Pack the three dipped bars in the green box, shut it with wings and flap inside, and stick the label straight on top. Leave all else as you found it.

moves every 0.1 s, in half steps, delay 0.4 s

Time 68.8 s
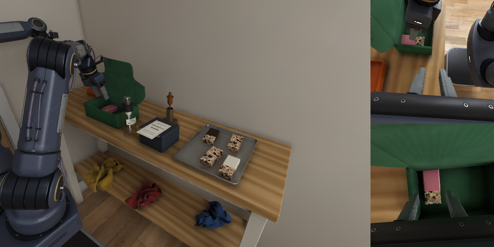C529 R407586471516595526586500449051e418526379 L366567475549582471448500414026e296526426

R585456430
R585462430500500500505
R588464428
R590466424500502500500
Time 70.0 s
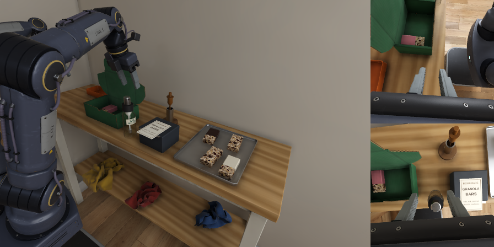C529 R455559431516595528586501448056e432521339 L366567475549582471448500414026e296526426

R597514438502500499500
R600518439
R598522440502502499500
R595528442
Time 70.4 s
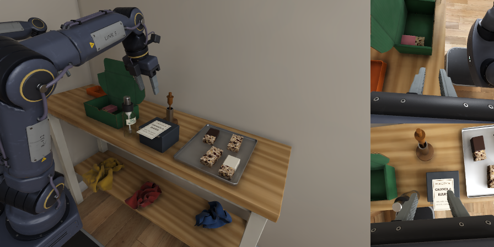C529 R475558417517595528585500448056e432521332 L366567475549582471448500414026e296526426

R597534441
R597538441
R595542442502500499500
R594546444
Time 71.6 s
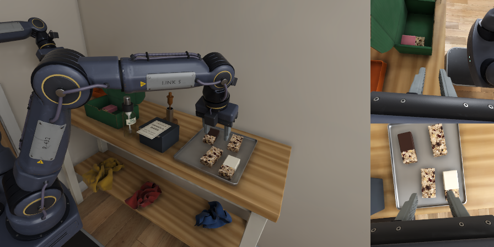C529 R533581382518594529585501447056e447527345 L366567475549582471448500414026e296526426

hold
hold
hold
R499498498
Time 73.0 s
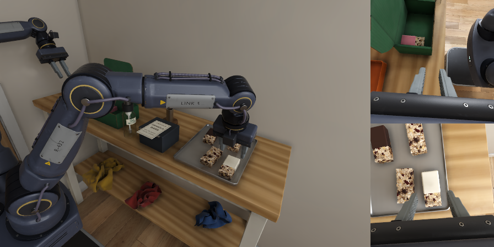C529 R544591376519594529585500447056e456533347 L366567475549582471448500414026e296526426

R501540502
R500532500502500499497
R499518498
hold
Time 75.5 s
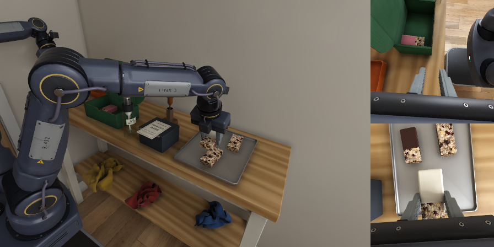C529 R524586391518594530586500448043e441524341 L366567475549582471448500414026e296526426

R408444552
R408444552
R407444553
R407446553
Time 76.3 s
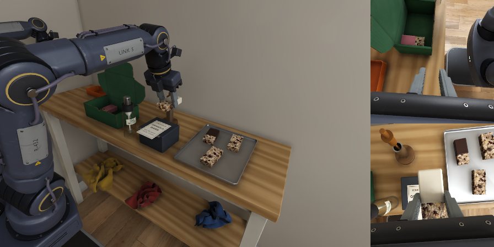C529 R489565412518594530586500448043e432522331 L366567475549582471448500414026e296526426

R403482564
R406494565
R404508569
R408522568
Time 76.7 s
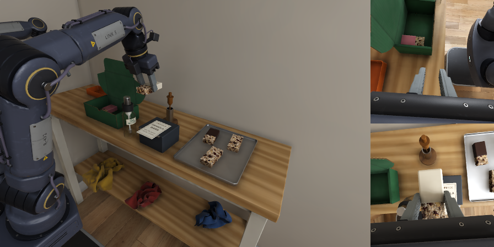C529 R467556426518594530586500448043e432521336 L366567475549582471448500414026e296526426

R412536567
R416550564e479498556
R422560559
R425568557
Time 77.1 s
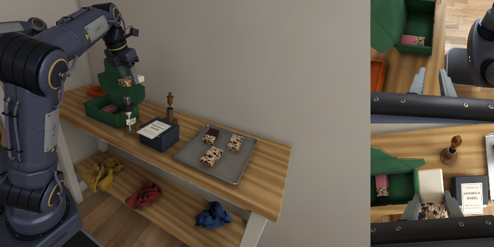C529 R450557438518594530586500448043e432521344 L366567475549582471448500414026e296526426

R431576552
R437578546
R450570536
R465554526
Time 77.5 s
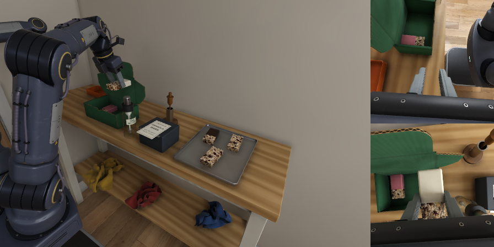C529 R433568452518594530586500448043e428520355 L366567475549582471448500414026e296526426

R482528512
hold
hold
hold
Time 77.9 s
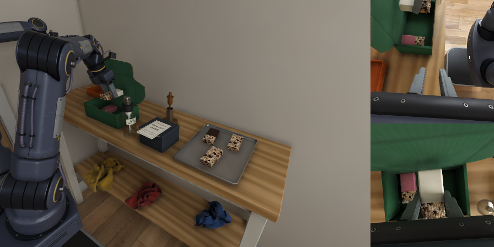C529 R421584462518594530586500448043e424522367 L366567475549582471448500414026e296526426

hold
hold
R502498496
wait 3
R503524500
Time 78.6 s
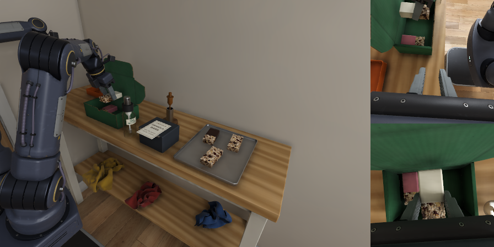C529 R420585463518594530586500449043e424522368 L366567475549582471448500414026e296526426

R505550503
R507570505
R505572503
R503570503
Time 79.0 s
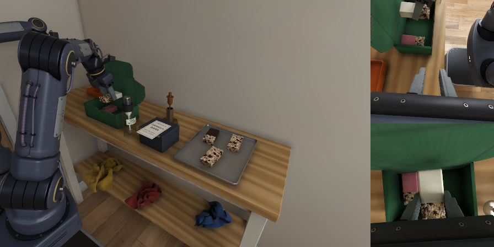C529 R420586462518594530586500449043e424522368 L366567475549582471448500414026e296526426

R498564504
R492546509
R488528510500500500508
R489510506
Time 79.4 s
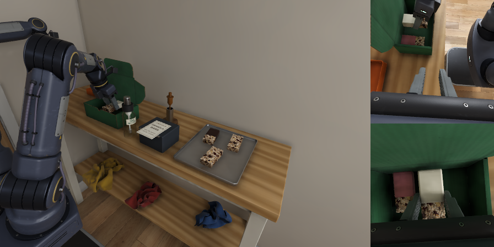C529 R421600464518594530586500449043e424523371 L366567475549582471448500414026e296526426

hold
hold
hold
hold
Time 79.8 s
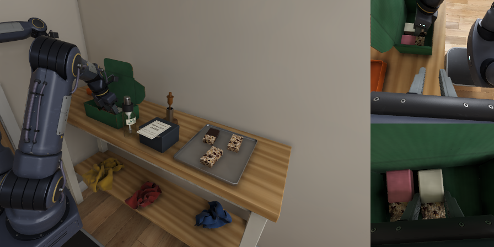C529 R419609466518594530586500448043e423525376 L366567475549582471448500414026e296526426

R499472496
R498442491
R495414488
R499406486
R512404480
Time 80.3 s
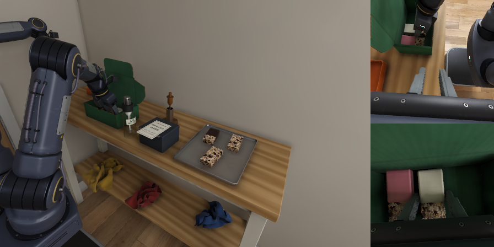C529 R419609466518594530586500448051e423525377 L366567475549582471448500414026e296526426

R531412469500498500500
R560438456
R583462447500498500500
R598480440500498500500
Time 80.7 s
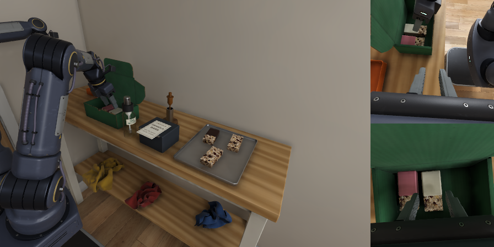C529 R418594464518594530586500449051e423523371 L366567475549582471448500414026e296526426

R601484440500498500505
R601488440500498500500
R601492440
R601494443500498500500
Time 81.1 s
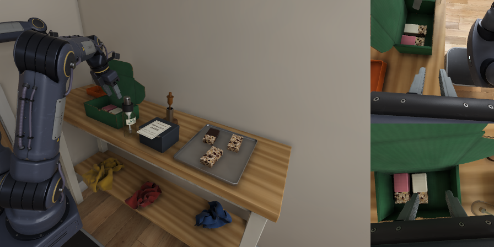C529 R431580455518594530586500450051e429521358 L366567475549582471448500414026e296526426

R602496447
R604498453502496499500
R608500455
R606502462500496500500
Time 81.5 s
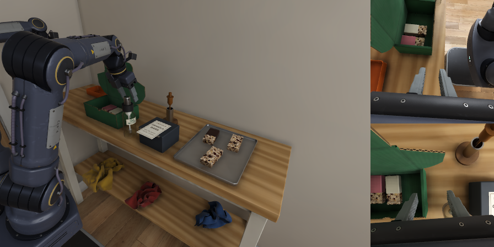C529 R449579445517594531587500451056e432521349 L366567475549582471448500414026e296526426

R610506467
R609510472500496500500
R612512475502496499500
R608514481502496499500
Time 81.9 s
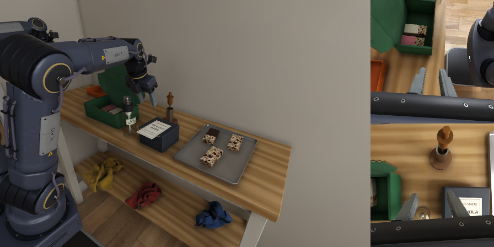C529 R470578435516593532588500453056e434521342 L366567475549582471448500414026e296526426

R611516481500496497500
R611518481500494497500
R608520484
R608522484502496499500
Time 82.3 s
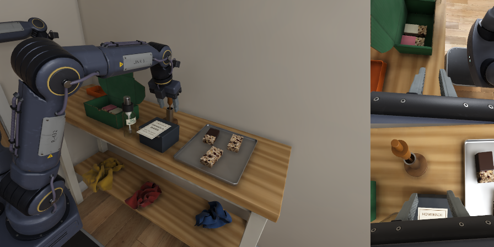C529 R493580429515593532590501456056e439523346 L366567475549582471448500414026e296526426

R603524483500496500500
R587522486500496500500
R564518489
R532508495502498499500
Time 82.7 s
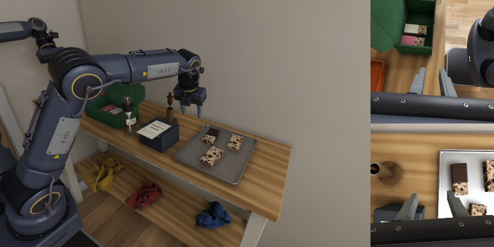C529 R516584425515593533591500459056e448528354 L366567475549582471448500414026e296526426

R510500497
hold
hold
hold
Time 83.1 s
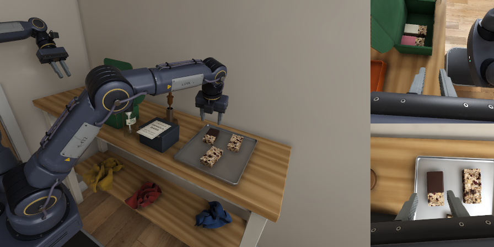C529 R534589423513593533592501461056e459538361 L366567475549582471448500414026e296526426

hold
R497498500
hold
R497498500
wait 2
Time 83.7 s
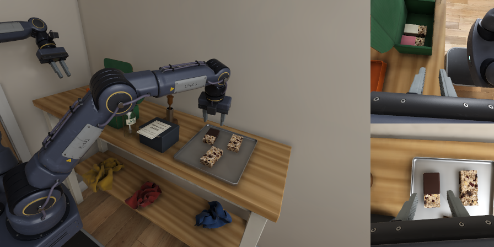C529 R535589422514593534592500462056e460539362 L366567475549582471448500414026e296526426

R498516501500504500500
R499536506500506500500
R499554508500506500500
R499560508500506500497
R499556506
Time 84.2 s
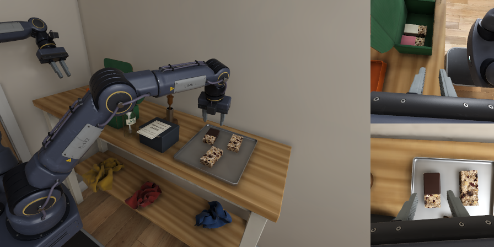C529 R535589423514593534592500461056e460539362 L366567475549582471448500414026e296526426

R500546503
R498536501
R498530501
R500518500502502499497
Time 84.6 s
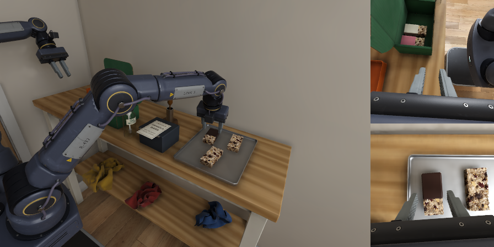C529 R535601425515593533590500457056e461539362 L366567475549582471448500414026e296526426

R499506498
R497498497500500500500
R499498498500500500497
hold
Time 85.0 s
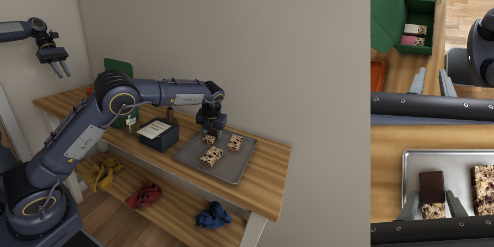C529 R535609425515593533590500457050e462541363 L366567475549582471448500414026e296526426

R499498498500500500497
hold
R499498498500500500497
hold
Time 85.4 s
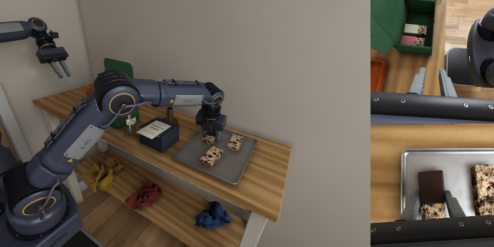C529 R535609425516593533590500456047e462540363 L366567475549582471448500414026e296526426

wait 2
R499472498
R497444500
R484422500
R466418502
R438426507500502500500
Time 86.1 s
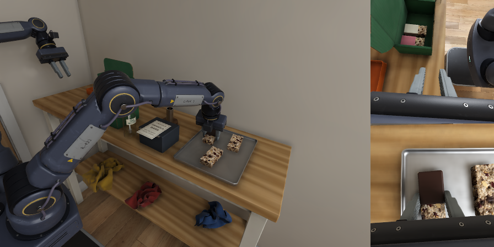C529 R535609425515593533590500456045e462540363 L366567475549582471448500414026e296526426

R417438509
R404442509500502500500
R405442508500502500500
R404438509500504500500
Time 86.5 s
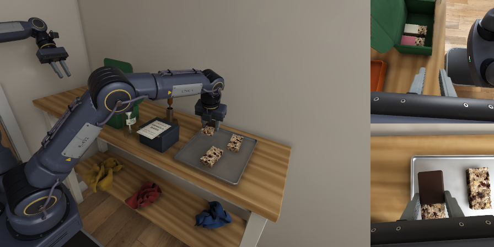C529 R532596425516593533590500456045e458537362 L366567475549582471448500414026e296526426

R405436508
R408434508500502500500
R410436510500502500500
R408436511
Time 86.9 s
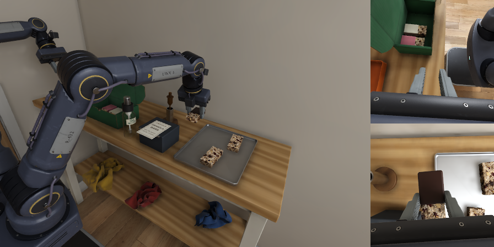C529 R515584428516593533589500455045e447528355 L366567475549582471448500414026e296526426

R404436512498502501500
R406444515498504501500
R403448520
R399460526501502502500
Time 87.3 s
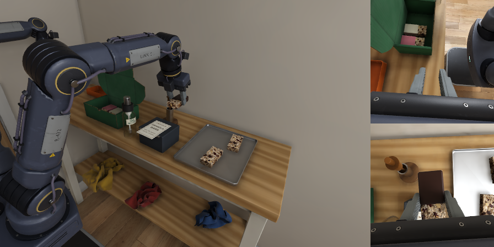C529 R496571430518593532588500453045e439523348 L366567475549582471448500414026e296526426

R396470531
R398492537500502500500
R401510543
R409532544500502500500
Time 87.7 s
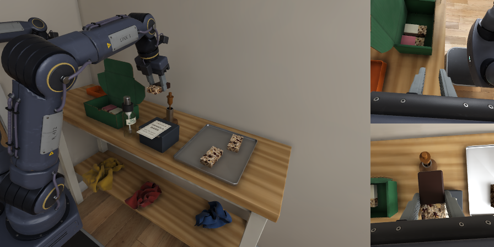C529 R477559433518593531587500451045e434521345 L366567475549582471448500414026e296526426

R413548546
R425562541
R429574540
R439580532
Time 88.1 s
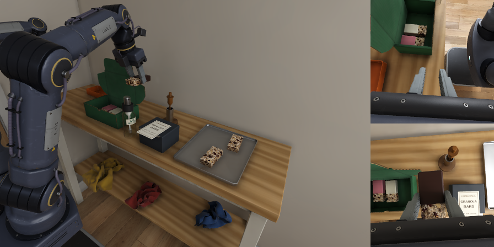C529 R454557442519593531586500450045e431521349 L366567475549582471448500414026e296526426

R444584530
R457572523
R469556515
R484530506
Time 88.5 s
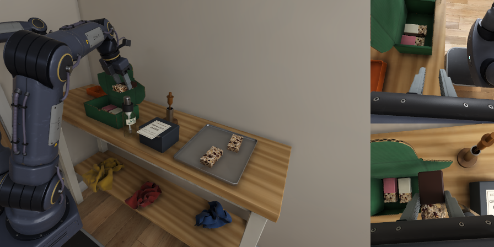C529 R440569451519593531586500449045e429521354 L366567475549582471448500414026e296526426

hold
R500498497
hold
hold
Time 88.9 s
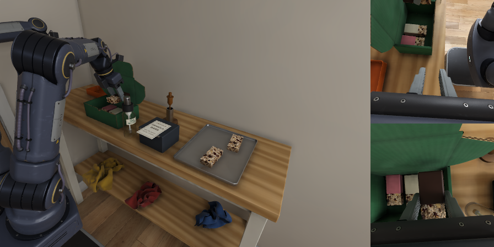C529 R431584456519593531586500449045e427521360 L366567475549582471448500414026e296526426

R500498497500502500500
R503510500
R504532505
R505552506
R505564506
R505566506
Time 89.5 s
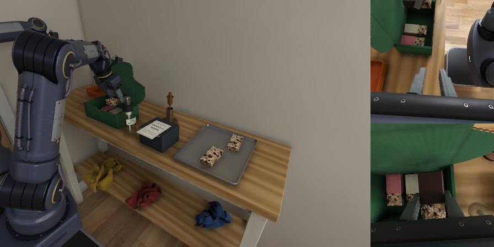C529 R430585456519593531586500449045e427521360 L366567475549582471448500414026e296526426

R504568505
R503558503
R503544503
R501526502501500502506
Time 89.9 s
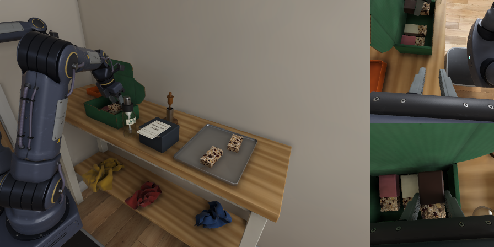C529 R431595458519593531586500449045e427522364 L366567475549582471448500414026e296526426

hold
R500500497
R500498497
hold
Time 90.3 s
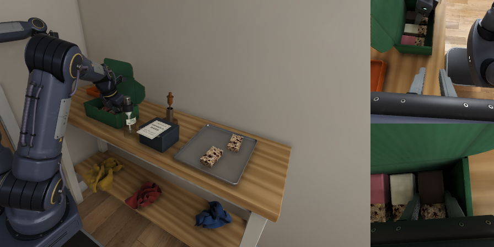C529 R432607459519593531586500449045e428523368 L366567475549582471448500414026e296526426

hold
hold
hold
hold
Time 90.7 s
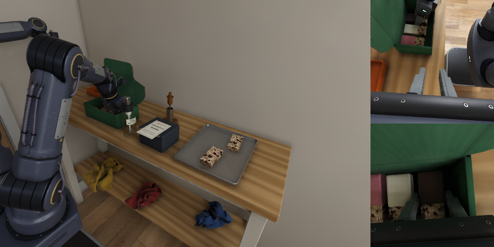C529 R432609459518593531586501448051e428523369 L366567475549582471448500414026e296526426

hold
hold
R502500496
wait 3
R499468496 L519494513
R496436493 L539490532498498501500
R494404489 L564488556497498503500
R496396485500496500496 L577488569497496503500
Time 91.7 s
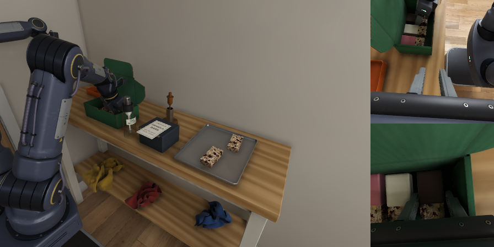C529 R432609459518593531586501449051e428523369 L366567475549582471448500414026e296526426

R512398483503480500500 L581494576496496501500
R529412479507462502491 L575500578
R547436475508446504500 L556506565498498501500
R554450474511436504494 L539506548
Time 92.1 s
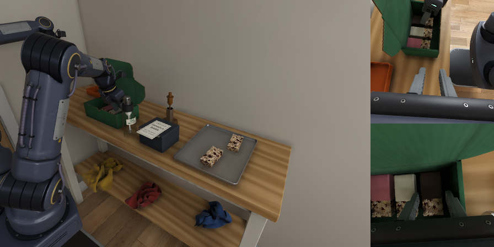C529 R431598458518593531586501449051e428522364 L373566482549582470449499414026e299530436

R558458473511432504500 L520504525
R557460471511430504495
R556460470511430504500
R557460471514430504496
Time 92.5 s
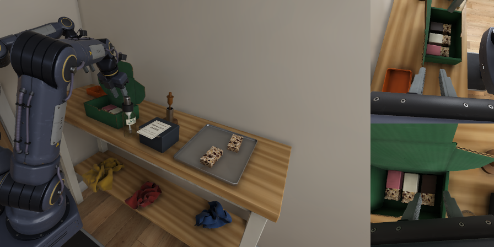C529 R438579454506592539597504475037e433521351 L388566498548582469451496413026e319543456

R557462474512430505500
R556466483511430504500
R550478511511430504500
R545492538511434504500
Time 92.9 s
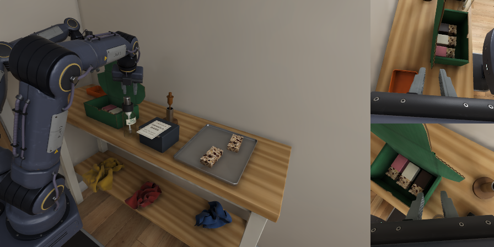C529 R448572449486589544598507517032e437522347 L390566500548582469451496413026e320544457

R536504553510444502500
R522508549507460502497
R509506529503478500497
R502502512502492499497
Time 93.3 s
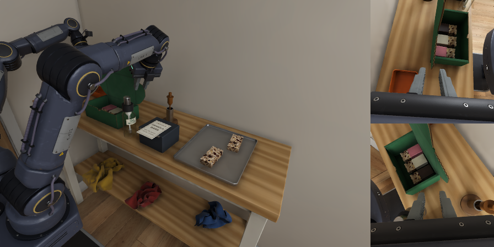C529 R460565447459584537574506567028e449530361 L390566500548582469451496413026e320544457

R497498500502500499497
hold
hold
hold
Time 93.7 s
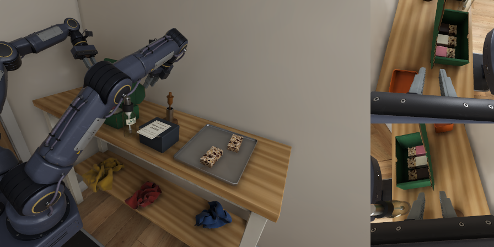C529 R465566456450582529555505583028e454539374 L390566500548582469451496413026e320544457

hold
hold
hold
L499498496
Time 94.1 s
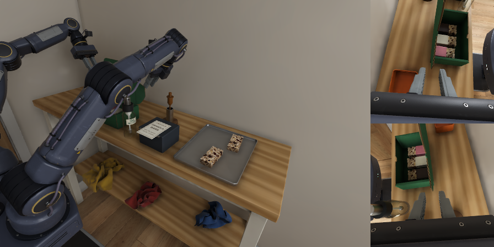C529 R465566456451582529555504583025e454538374 L390566500548582469451496413026e320544457

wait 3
R490512500502498499500 L506512492502502499500
R479526507504496499493 L514526486503502497493
R475534510 L519536482503502497500
R476536512 L520536483
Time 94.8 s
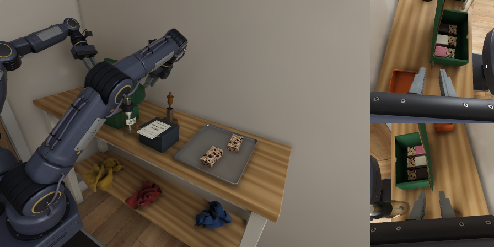C529 R465566456451582529555504583025e454538374 L390566500548582469451496413026e320543457

R479534509 L520534486500500500493
R481528508 L517526489500500500494
R488516505502500499495 L511516491
hold
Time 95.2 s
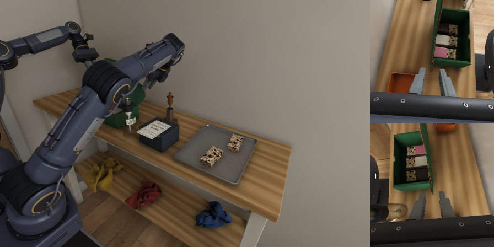C529 R462571457450582530554502584025e453537372 L393571498549582470450498414022e317542456

hold
R500498497500500500495 L499498498500500500495
hold
R499500498500500500497 L499500498500500500497
